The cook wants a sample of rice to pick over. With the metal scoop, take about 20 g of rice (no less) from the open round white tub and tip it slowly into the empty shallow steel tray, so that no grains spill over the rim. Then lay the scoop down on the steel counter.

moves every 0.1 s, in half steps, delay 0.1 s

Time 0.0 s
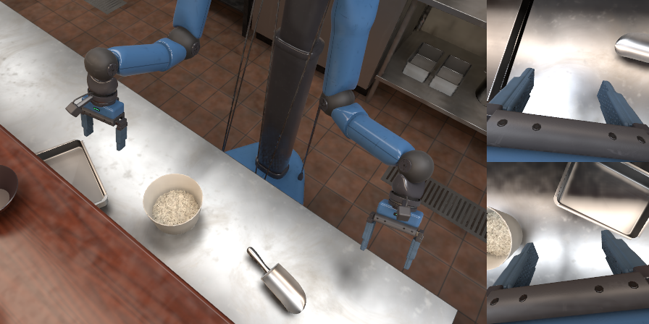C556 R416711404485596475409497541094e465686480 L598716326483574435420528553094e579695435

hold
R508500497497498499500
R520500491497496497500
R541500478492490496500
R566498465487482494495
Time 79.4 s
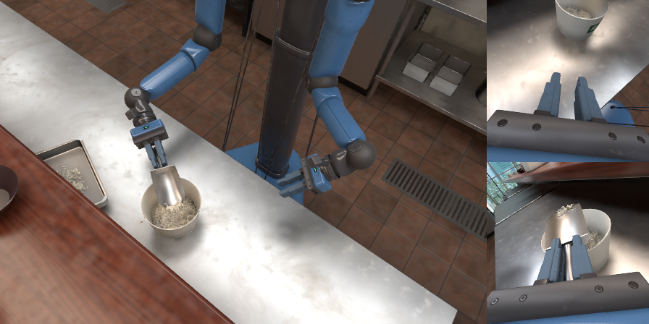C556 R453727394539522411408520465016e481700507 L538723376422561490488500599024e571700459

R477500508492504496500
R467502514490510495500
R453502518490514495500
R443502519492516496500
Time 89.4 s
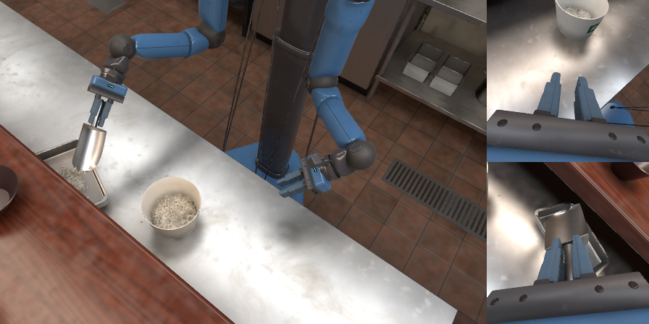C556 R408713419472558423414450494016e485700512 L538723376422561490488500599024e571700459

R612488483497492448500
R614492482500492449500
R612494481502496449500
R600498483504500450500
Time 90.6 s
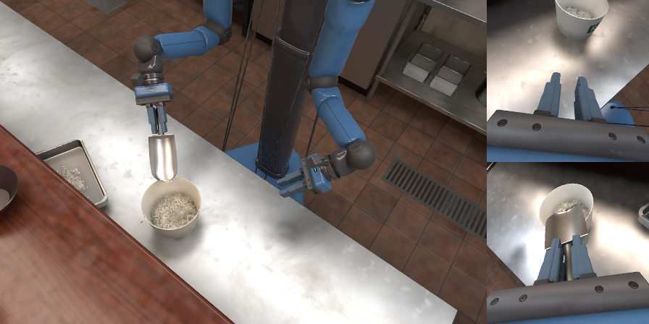C556 R452711412517562423402517492016e489700517 L538723376422561490488500599024e571700459

hold
hold
R499498498
hold
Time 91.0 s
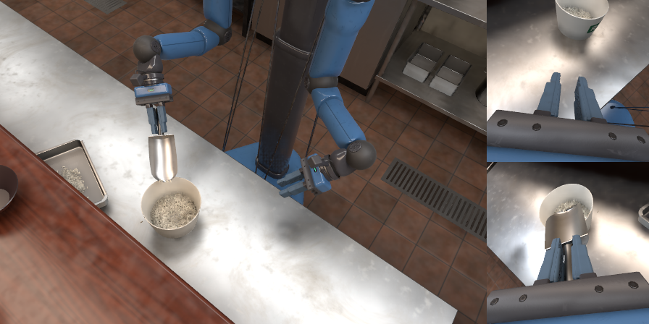C556 R452711412517562423402517492016e489700517 L538723376422561490488500599024e571700459

R500500500
hold
hold
R501498496502500499500
R504500486509500501500
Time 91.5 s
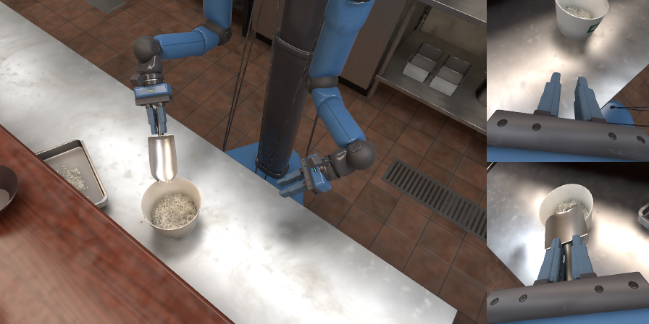C556 R452711412517562423402517492016e489700517 L538723376422561490488500599024e571700459

R507504470518498502500
R507508458524498502500
R508512451528500503500
R510516450529500505500
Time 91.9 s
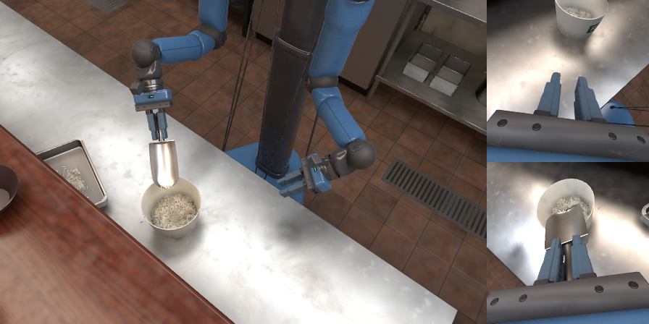C556 R453712406517571432402517493016e484700509 L538723376422561490488500599024e571700459

R509518452529500505500
R509520457529500505500
R509524457530500507500
R509528459529500505500
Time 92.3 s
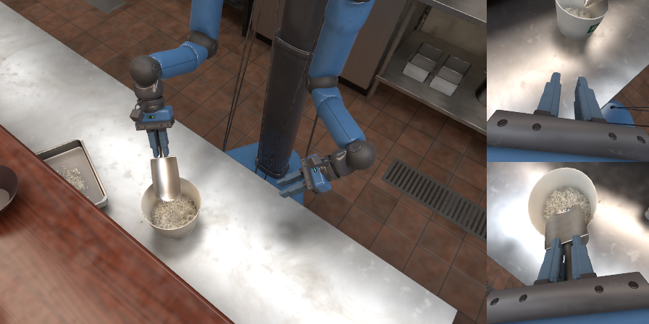C556 R455717395514585450401514497016e478697492 L538723376422561490488500599024e571700459

R508534461527500504500
R506540468523500505500
R504536475507500502500
R503528484489500499500
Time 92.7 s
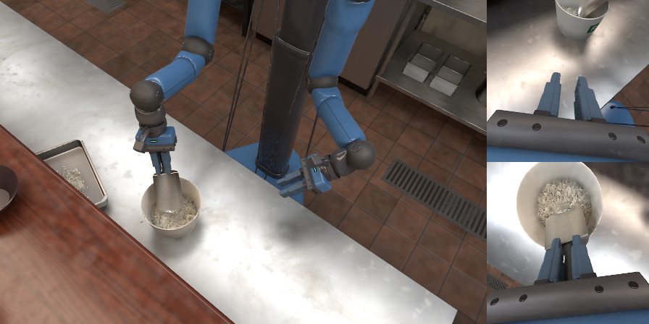C556 R457725387511594469401511500016e475692478 L538723376422561490488500599024e571700460

R502526493478500497500
R501522497473500495500
R501522496468500494500
R501524491468500494500
